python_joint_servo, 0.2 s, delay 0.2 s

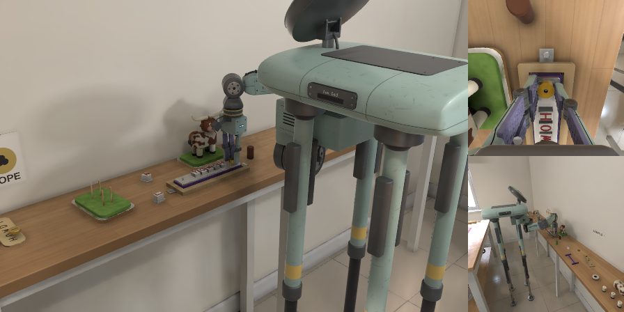R joints 78 109 -77 132 113 -86 146, 559 -45 908, 0 0 -100, -100 0 0, 25. Torso joints 618. Base. Camera -578 923 1554, 70 -60 -40, -65 -76 0
arm.servo_j([1.367, 1.900, -1.341, 2.308, 1.968, -1.509, 2.542])
arm.gripper.move(0.025)
torso.move(0.618)
base.move(0.000, 0.000, 0.000)

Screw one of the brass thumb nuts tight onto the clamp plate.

arm.servo_j([1.372, 1.920, -1.349, 2.307, 1.977, -1.490, 2.675])
arm.gripper.move(0.021)
